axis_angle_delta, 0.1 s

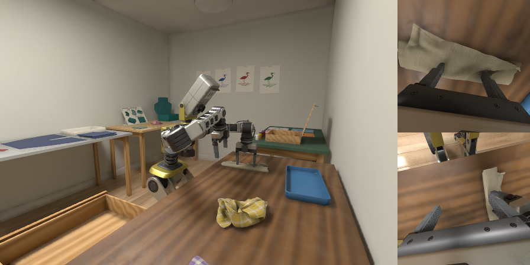R 308 -119 932, 1 25 -97, 2 97 25, 110. L 405 26 832, 1 0 -100, 100 1 1, 86. Base. Camera 669 -1086 1203, -45 88 -17, 89 46 0

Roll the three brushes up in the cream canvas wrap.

right position: 0.0 0.0 0.0
left position: 0.0 -1.3 -0.2; rotation: -0.89 0.43 0.16 0.1
